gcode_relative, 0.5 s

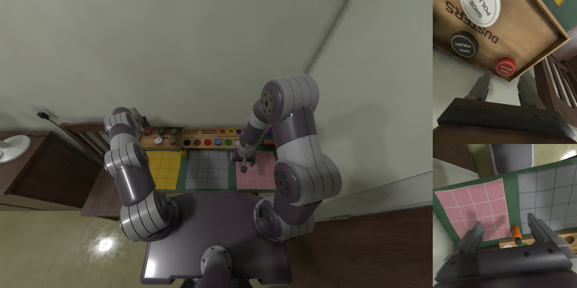R 326 -126 152, 0 0 -100, 0 100 0, 94. L 615 477 76, 33 15 -93, -43 90 0, 58. Base. Head 0 58. Camera 12 2 845, 53 0 -85, 0 -100 0

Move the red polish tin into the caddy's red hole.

T2 G91 G1 X0.3 Y0.8 Z-8.5 A-0.1 B0.1 C0.0 S58.3
